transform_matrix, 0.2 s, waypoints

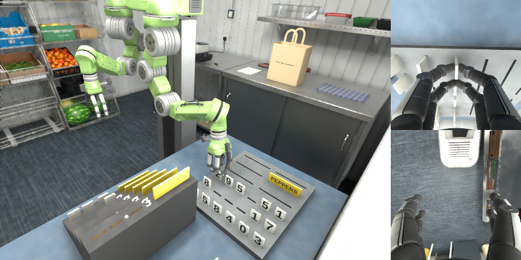R 314 -48 162, 0 0 -100, 0 100 0, 126, tips 18 -74 147, 18 74 147, -18 74 147, -18 -74 147. L 58 566 65, -2 17 -98, -99 -10 0, 1, tips 19 9 146, 18 -8 146, -18 -5 146, -18 6 146. Base. Camera 594 1031 678, -55 -65 -52, -78 63 4
right matrix: -1.000 0.000 0.002 0.314 0.000 1.000 0.001 -0.048 -0.002 0.001 -1.000 0.162; gripper: 0.126; thumb: 0.018 -0.074 0.147; index: 0.018 0.074 0.147; middle: -0.018 0.074 0.147; ring: -0.018 -0.074 0.147
left matrix: 0.102 -0.995 -0.018 0.058 -0.979 -0.104 0.175 0.566 -0.176 0.000 -0.984 0.065; gripper: 0.001; thumb: 0.019 0.009 0.146; index: 0.018 -0.008 0.146; middle: -0.018 -0.005 0.146; ring: -0.018 0.006 0.146
base: 0.000 0.000 0.000

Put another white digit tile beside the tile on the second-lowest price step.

right matrix: -1.000 0.000 0.002 0.313 0.000 1.000 0.001 -0.048 -0.002 0.001 -1.000 0.162
left matrix: 0.100 -0.995 -0.017 0.058 -0.979 -0.102 0.177 0.566 -0.177 -0.001 -0.984 0.065; gripper: 0.000; thumb: 0.018 -0.007 0.138; index: 0.018 0.015 0.133; middle: -0.018 0.021 0.131; ring: -0.018 -0.020 0.131
